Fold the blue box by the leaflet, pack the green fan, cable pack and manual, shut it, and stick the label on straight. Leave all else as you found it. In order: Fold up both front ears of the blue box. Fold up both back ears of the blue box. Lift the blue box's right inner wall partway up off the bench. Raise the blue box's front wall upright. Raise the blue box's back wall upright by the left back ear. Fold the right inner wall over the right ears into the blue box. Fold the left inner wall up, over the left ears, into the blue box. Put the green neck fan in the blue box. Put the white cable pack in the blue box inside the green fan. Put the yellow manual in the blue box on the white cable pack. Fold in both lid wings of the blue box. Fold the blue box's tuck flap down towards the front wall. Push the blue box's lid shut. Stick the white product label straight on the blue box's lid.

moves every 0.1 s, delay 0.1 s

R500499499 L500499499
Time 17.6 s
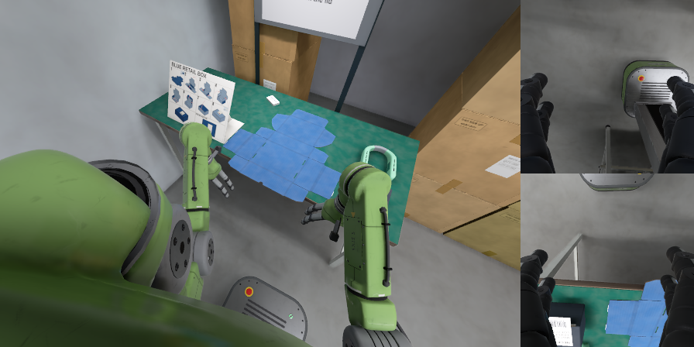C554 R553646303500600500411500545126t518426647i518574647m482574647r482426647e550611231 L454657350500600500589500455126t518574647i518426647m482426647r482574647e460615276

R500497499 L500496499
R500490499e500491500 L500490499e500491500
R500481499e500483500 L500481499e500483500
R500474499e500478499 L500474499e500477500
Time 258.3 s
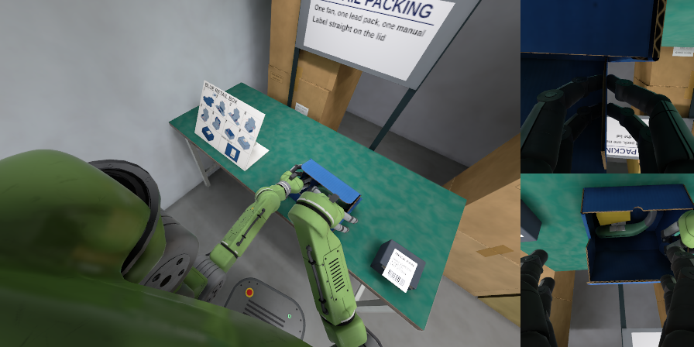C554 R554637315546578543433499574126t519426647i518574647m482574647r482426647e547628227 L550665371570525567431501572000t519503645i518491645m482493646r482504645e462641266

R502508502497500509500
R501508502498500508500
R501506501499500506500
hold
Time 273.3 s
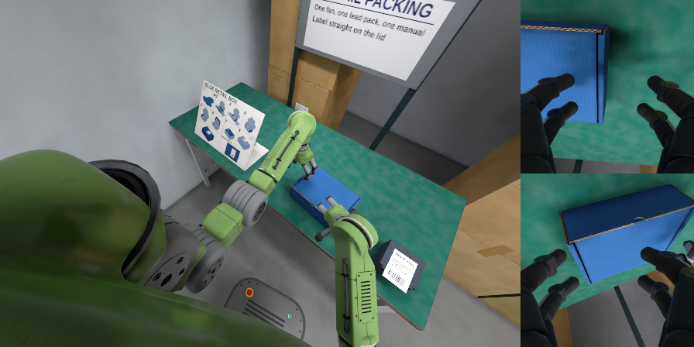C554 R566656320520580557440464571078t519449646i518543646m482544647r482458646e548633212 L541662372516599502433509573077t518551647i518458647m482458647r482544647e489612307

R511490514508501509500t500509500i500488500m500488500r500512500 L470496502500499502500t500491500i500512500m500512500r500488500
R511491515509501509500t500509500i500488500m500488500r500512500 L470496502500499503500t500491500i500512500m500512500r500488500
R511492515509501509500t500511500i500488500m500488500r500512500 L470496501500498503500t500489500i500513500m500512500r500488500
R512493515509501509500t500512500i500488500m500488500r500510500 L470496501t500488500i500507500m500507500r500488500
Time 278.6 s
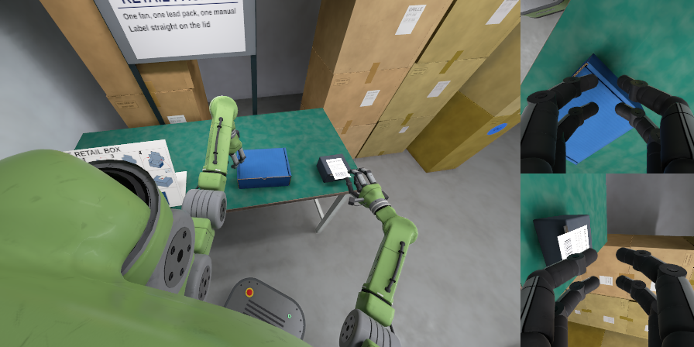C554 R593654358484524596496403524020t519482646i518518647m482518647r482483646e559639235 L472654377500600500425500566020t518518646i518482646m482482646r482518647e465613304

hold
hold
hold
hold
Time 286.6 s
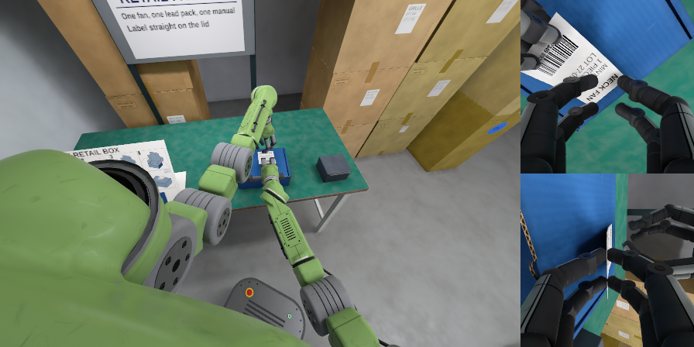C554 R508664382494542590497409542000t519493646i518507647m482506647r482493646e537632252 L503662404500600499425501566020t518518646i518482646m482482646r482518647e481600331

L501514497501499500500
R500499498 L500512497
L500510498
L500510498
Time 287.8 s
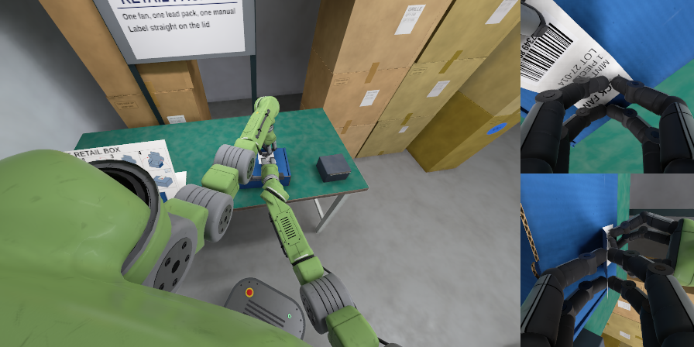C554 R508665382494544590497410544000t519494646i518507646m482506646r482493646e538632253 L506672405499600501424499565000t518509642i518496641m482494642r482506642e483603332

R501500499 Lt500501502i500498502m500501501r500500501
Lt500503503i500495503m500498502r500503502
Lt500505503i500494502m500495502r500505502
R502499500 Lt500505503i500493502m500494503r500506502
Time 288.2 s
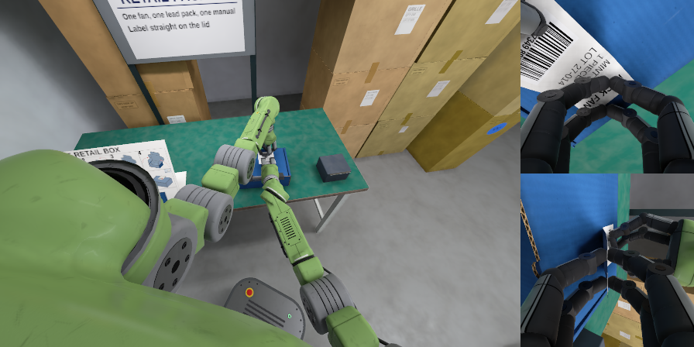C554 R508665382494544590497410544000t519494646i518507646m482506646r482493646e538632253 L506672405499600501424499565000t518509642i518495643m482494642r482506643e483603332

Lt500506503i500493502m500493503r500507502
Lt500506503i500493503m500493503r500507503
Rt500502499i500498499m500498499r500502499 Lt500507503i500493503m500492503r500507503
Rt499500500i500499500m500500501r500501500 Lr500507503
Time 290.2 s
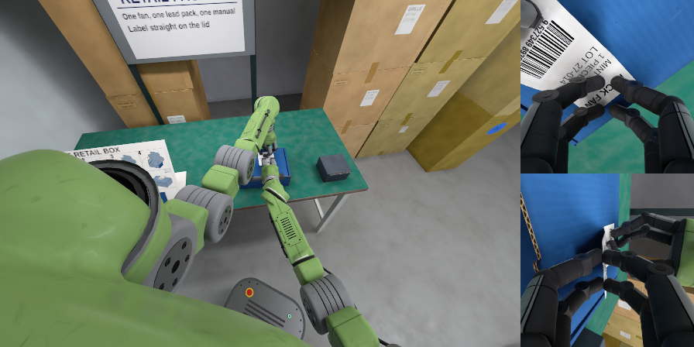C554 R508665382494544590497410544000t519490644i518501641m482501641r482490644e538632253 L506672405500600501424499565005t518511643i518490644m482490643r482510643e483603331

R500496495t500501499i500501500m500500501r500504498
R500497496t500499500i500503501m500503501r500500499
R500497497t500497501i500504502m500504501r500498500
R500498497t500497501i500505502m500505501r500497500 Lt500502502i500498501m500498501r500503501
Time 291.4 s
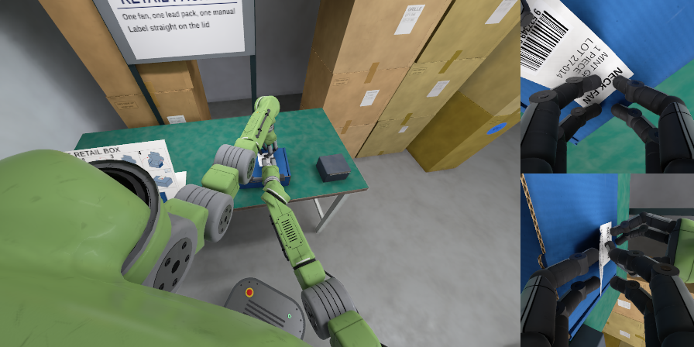C554 R508664380494544590497410544009t519485646i518510645m482510645r482485646e538633252 L507671405500600501424499566011t518513644i518486645m482486644r482513645e483602332

R499498498t500502499i500499500m500499500r500503499
Rt500501500i500501501m500501501r500501500 L498512496
R499497497
Ri500502502m500502502
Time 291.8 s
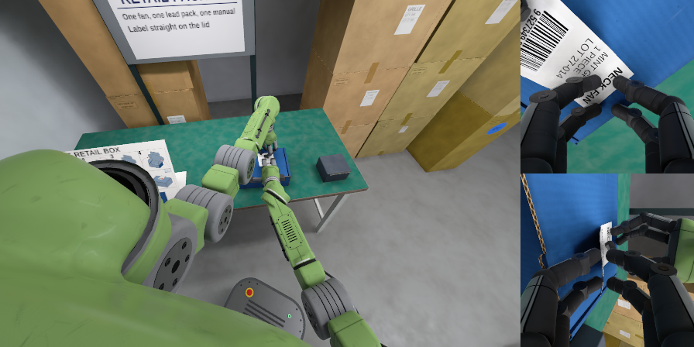C554 R508664380494544590497410544004t519487646i518507644m482506644r482487646e538633251 L507671405500600501424499566011t519513644i518486645m482486645r482513645e483603332

hold
hold
hold
R500499498 Li500497502
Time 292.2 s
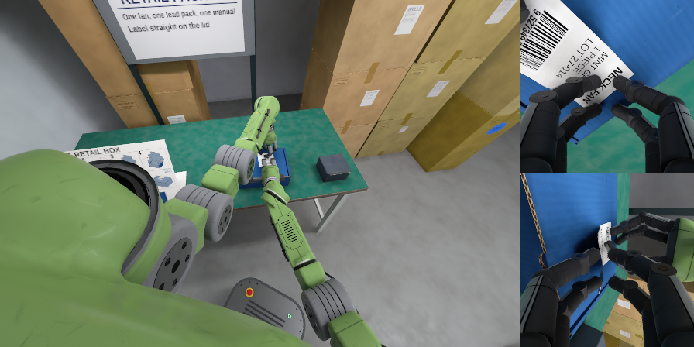C554 R508664380494544590497410544007t519486647i518509646m482509646r482486647e538633251 L507671406500600501424499566011t518513644i518486645m482486645r482513645e483603332

R500499498
R500499498t500498500i500506500m500506500r500500499
R499499498
hold
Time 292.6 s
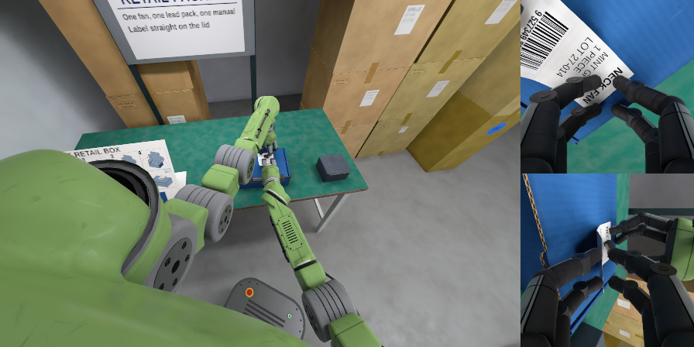C554 R508663379494544590497410543006t519487646i518509646m482509646r482487646e538633251 L507671406500600501424499565011t518513644i518486645m482486645r482513645e483603332

Rr500499501
L500500500500500500500
hold
R500500500 L500501500
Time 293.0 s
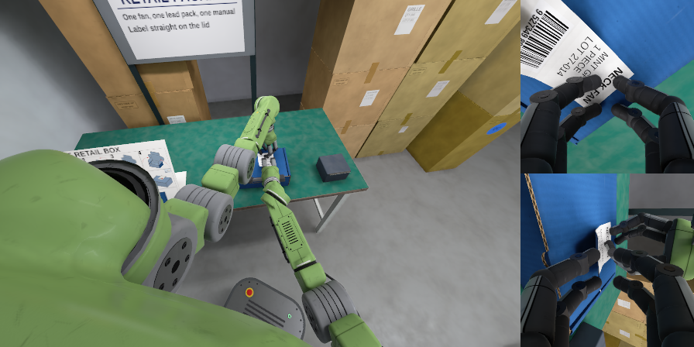C554 R508663379494544590497410544014t519485646i518515646m482514646r482485647e538633250 L507671406500600501424499566013t518514645i518485645m482486645r482514645e483602332

Li500499500
hold
hold
L499506497
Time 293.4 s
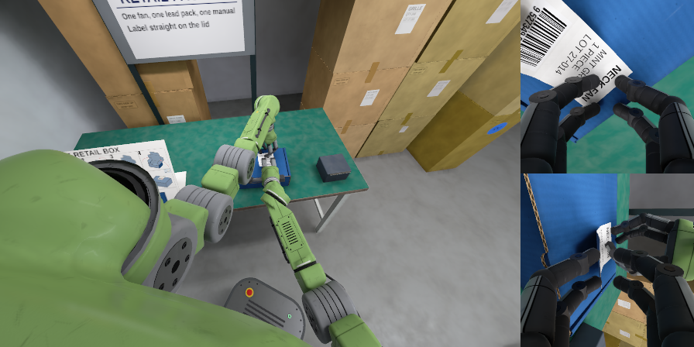C554 R508663378494544590497410544014t519485646i518515646m482514646r482485647e538633249 L507671405500600501424499566015t518515646i518484646m482484646r482515646e483602331

L499511495499500500500
L499513494498500500500
hold
hold
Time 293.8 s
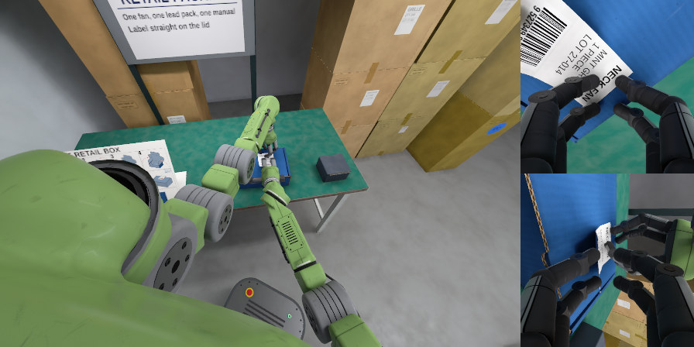C554 R508663379494544590497410543014t519485646i518515646m482514646r482485647e538633250 L507671406500600502424499566016t518516645i518484646m482485646r482516646e483602332

hold
R500501500
R500501501
hold
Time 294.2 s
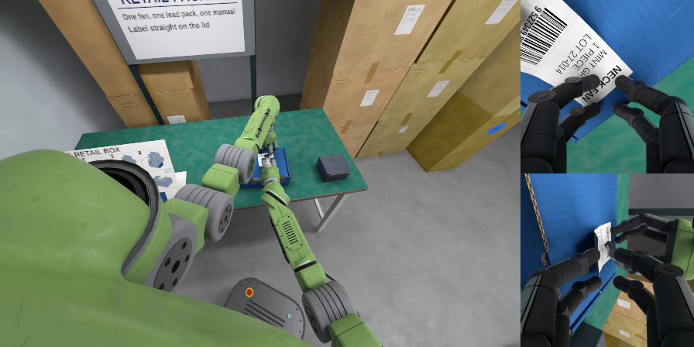C554 R508663379494544590497410544014t519485646i518515646m482515646r482485647e538633250 L507671406500600502424499566016t518516645i518484646m482485646r482516646e483602332

R500501501
hold
hold
R500500499
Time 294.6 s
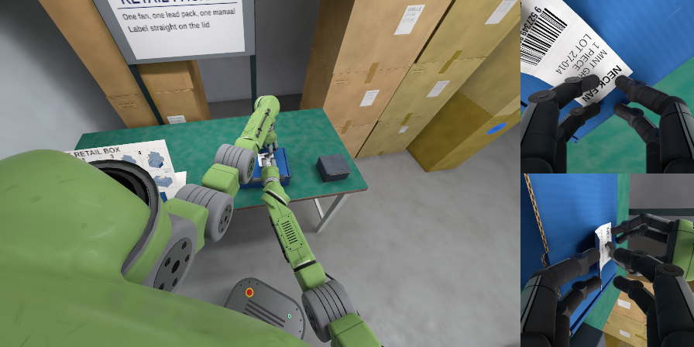C554 R508663379494544590497410544014t519485646i518515646m482515646r482485647e538633251 L507671406500600502424499566016t518516645i518484646m482485646r482516646e483602332

R500500498
R500500497
R500499497
R500499497
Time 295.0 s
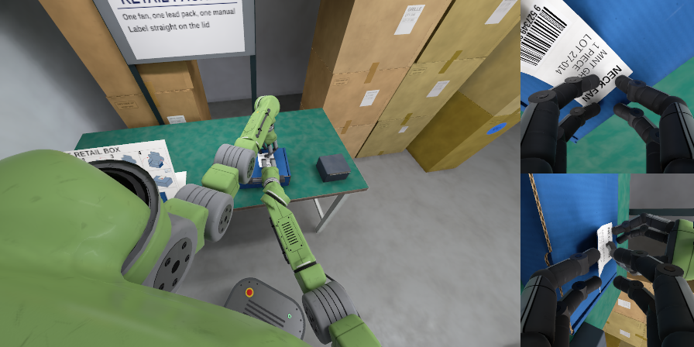C554 R508663378494544590497410544014t519485646i518515646m482515646r482485647e538633250 L507671406500600502424499566016t518516645i518484646m482485646r482516646e483602332

R501499497
R501500496
R501500496
R500500496
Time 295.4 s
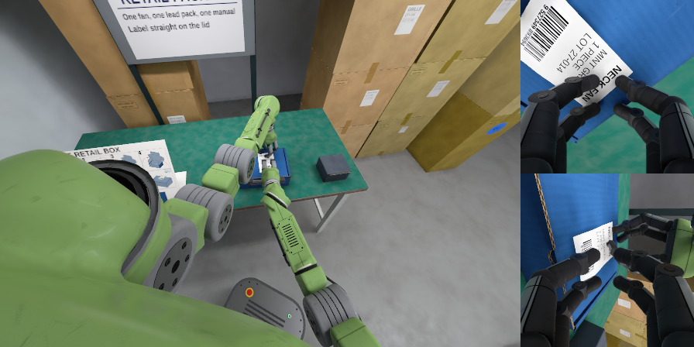C554 R508663377494544590497410544014t519485646i518515646m482515646r482485647e539633249 L507671406500600502424499566016t518516645i518484646m482485646r482516646e483602332

R500499496
hold
hold
hold
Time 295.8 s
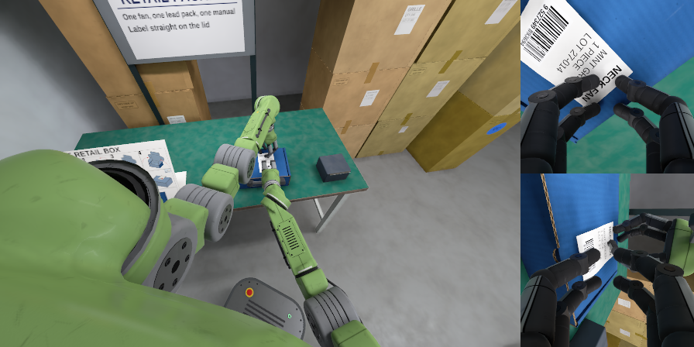C554 R508663375494544590497410544014t519485646i518515646m482515646r482485647e539634247 L507671406500600502424499566016t518516645i518484646m482485646r482516646e483602332

R502498491 L498511494
R504496482 L498507494
R507494478 L498500494
R510492478 L499492494
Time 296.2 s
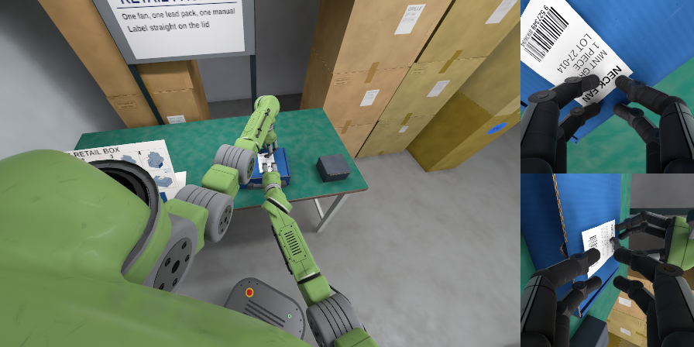C554 R509662370494544590497410544014t519485646i518515646m482515646r482485647e540634243 L507671405500600501425499566016t518516646i518484646m482485646r482516646e483602331

R518490477 L499487491
R527488476 L501484486t500501500i500498500m500498500r500502500
R536486477 L502490476
R543484478 L503496470
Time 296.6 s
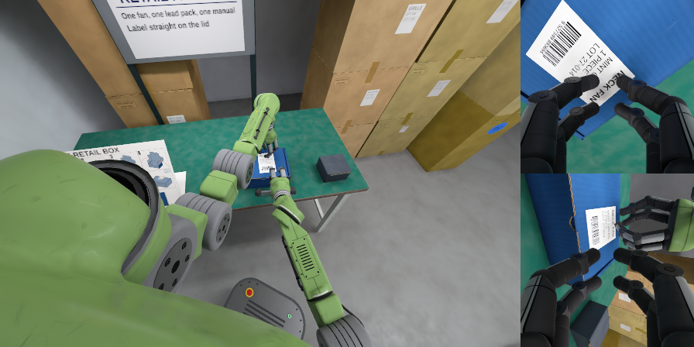C554 R518658361494544590497410544014t519485646i518515646m482515646r482485647e545635232 L507667401500600500424500566018t518517646i518483646m482483646r482517646e482604328

R547484479 L502506474
R546485480500500500500 L501513483
R540487483 L501517492
R531489487 L500517497
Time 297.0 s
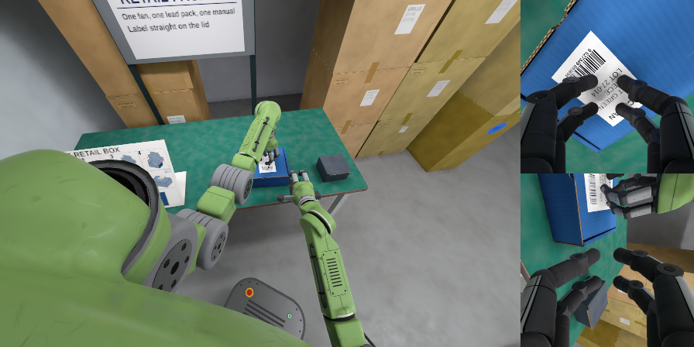C554 R536651353493544590497410544014t519485646i518515646m482515646r482485647e549635222 L507670393500600500424500566020t518518646i518482646m482482646r482518646e480610320

R518494492 L500513499
R506498496 Li500500501
L500502498t500501501m500500501r500501502
L499493497m500500501r500501502
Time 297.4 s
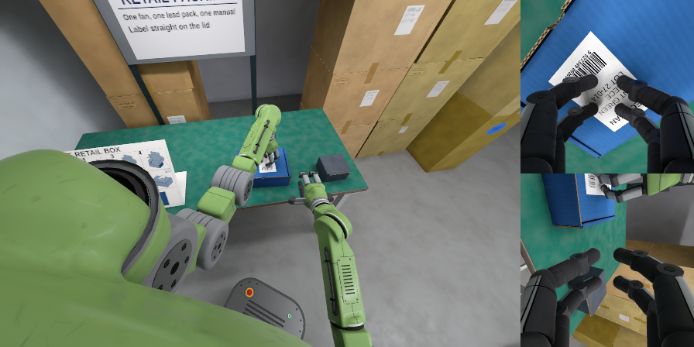C554 R543649350493544590497410544014t519485646i518515646m482515646r482485647e549634218 L507672393500600501424499566020t518517646i518482646m482482646r482517645e481611321

L499487494t500501501r500501502
L500484489
L501488481r500500499
L501495477t500499500
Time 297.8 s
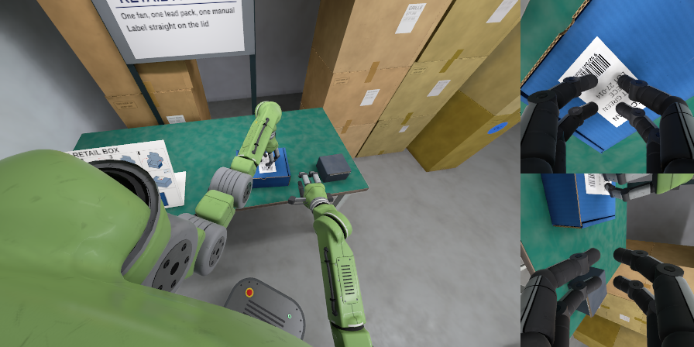C555 R542649349494544589497410544014t519485646i518515646m482515646r482485647e549634216 L507668390500600500424500566021t518519647i518482647m482482647r482519648e480610317

L502505480
L502513487
L501517494
L500516498
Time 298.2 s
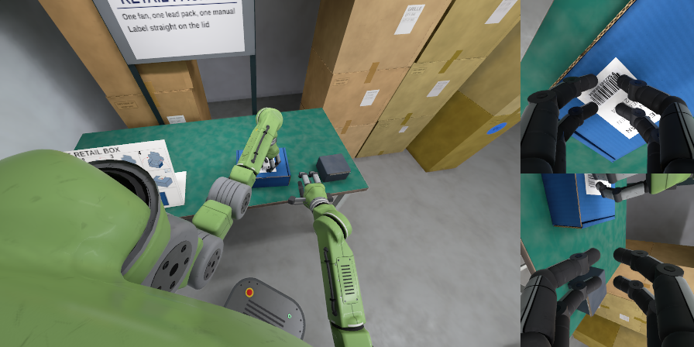C554 R543649350494544590497410544014t519485646i518515646m482515646r482485647e549634218 L508669383500600500425500566020t518518647i518482647m482482647r482518646e479614312

L500511499
L499511497t500501500
L499512498r500501501
Lt500501500
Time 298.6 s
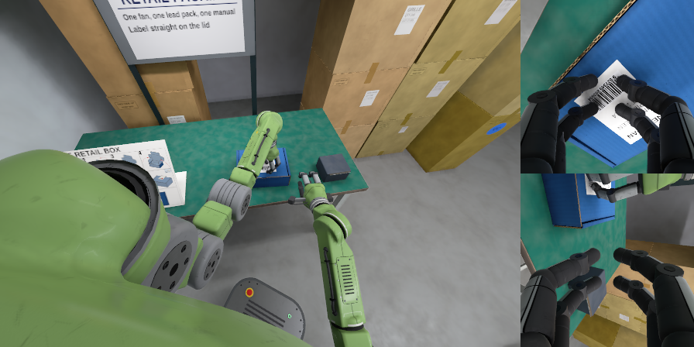C554 R543649350494544590497410544014t519485646i518515646m482515646r482485647e549634218 L508672384500600501425500566020t519517646i518482647m482482646r482518646e479615312

hold
Lt500502501
Lr500501502
Li500501500
R500500502
hold
R501501502
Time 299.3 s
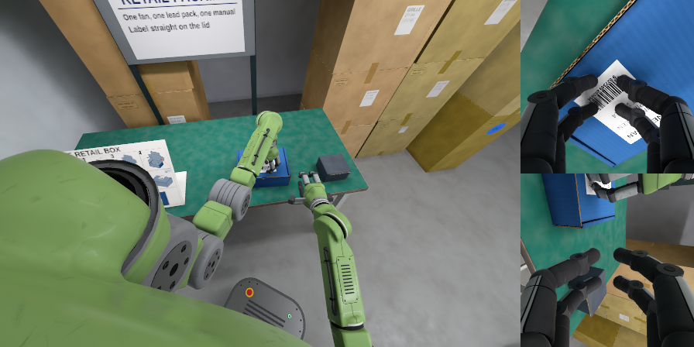C554 R543649350494544590497410544014t519485646i518515646m482515646r482485647e549634219 L508672384501600502424499566020t519517646i518482647m482482646r482518646e479615312

Lm500500501
Lr500502502
Lt499503502
Rt500494500i500506500m500506500r500494499 L499505498t499510501i500494499m500493501r500509502
Rt500488500i500512500m500512500r500488499 L499494498t499517501i500488500m500486501r500517502
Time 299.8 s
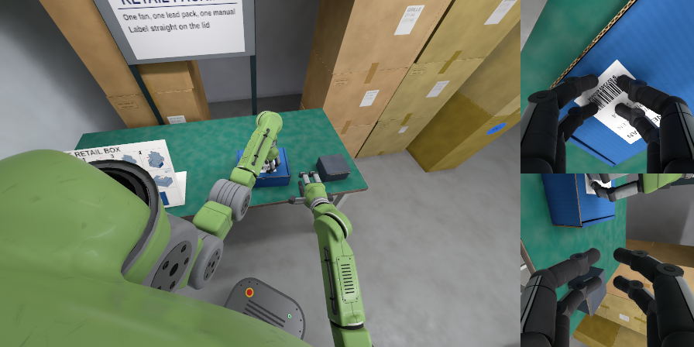C554 R543649351494544590497410544014t519485646i518515646m482515646r482485647e549634219 L508672384501600502424499565019t519517646i518482647m482482646r482517646e479616312

Rt500483500i500517500m500517500r500483500 L494479499t500525500i500483500m500478500r500525501
Rm500514500 L486462502t500520499i500481500m500479499r500527499
L477456502t501511499i500484500r500515498
Rr500496500 L471457502r500505499
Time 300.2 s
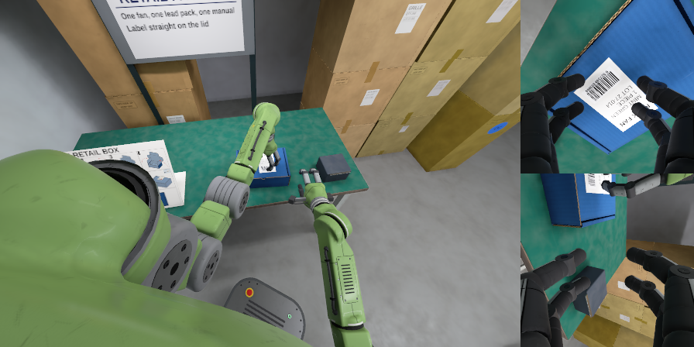C554 R543649350494544590497410544046t519469646i518531646m482530646r482470647e549634217 L504662383500600500424500566062t518542647i518465647m482461647r482542647e478612311

R499499498 L471463503m500498500r500499500
Ri500501500 L476470504t500499500r500498500
L484481503
L492491502
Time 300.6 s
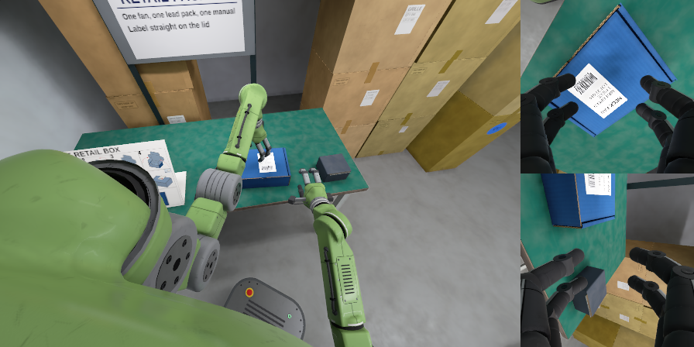C554 R543649350494544590497410544049t519468646i518533646m482533646r482467647e549634218 L495649385501600500425500566070t519544646i518457647m482457646r482544647e474605313

hold
hold
hold
hold
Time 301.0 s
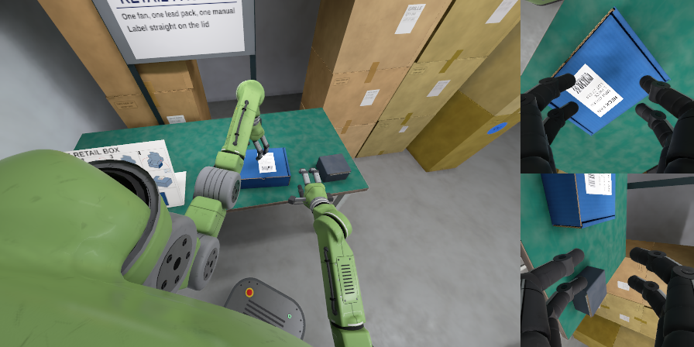C554 R543649350494544590497410544050t519468646i518533646m482533646r482467647e549634217 L492647386500600500425500566070t518543646i518457647m482457647r482543646e473603313

hold
R500499498 L501500498
R500499497
hold
hold
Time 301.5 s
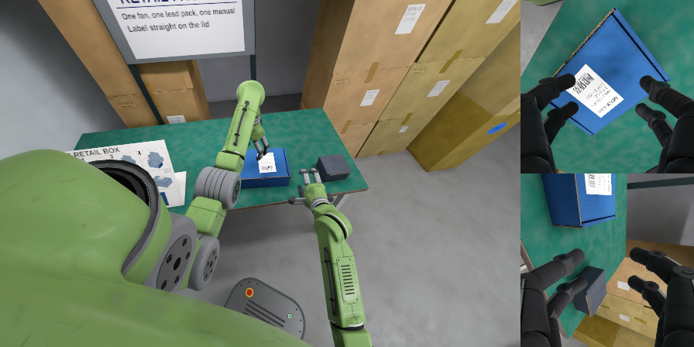C554 R543649350494544590497410544050t519468646i518533646m482533646r482467647e549634217 L493647385500600500425500566070t518543646i518457647m482457647r482543646e473603313

hold
L500499499
hold
R500499499
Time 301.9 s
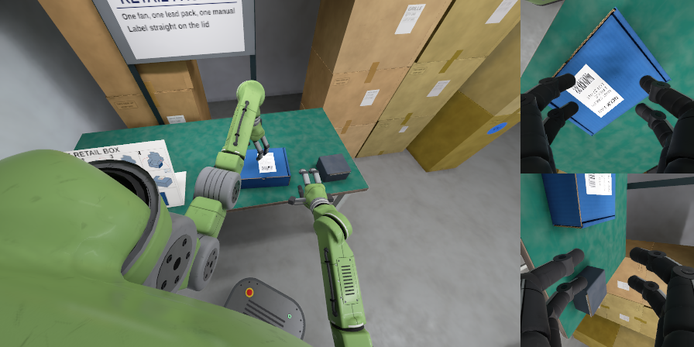C554 R543649349494544590497410544050t519467646i518533646m482533646r482467647e549634217 L493647385500600500425500566070t518543646i518457647m482457647r482543646e473603313

hold
hold
hold
hold
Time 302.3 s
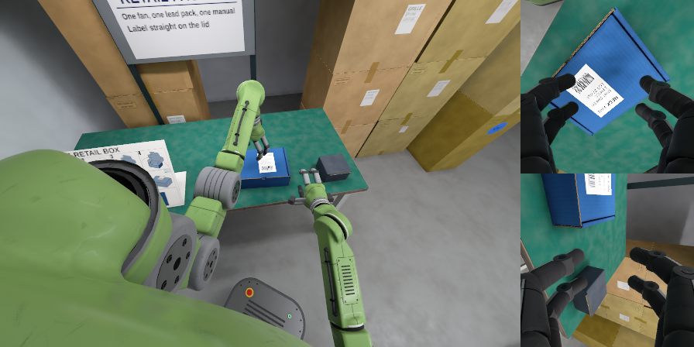C554 R543649349494544590497410544050t519467646i518533646m482533646r482467647e549634217 L493647385500600500425500566070t518543646i518457647m482457647r482543646e473603313

done
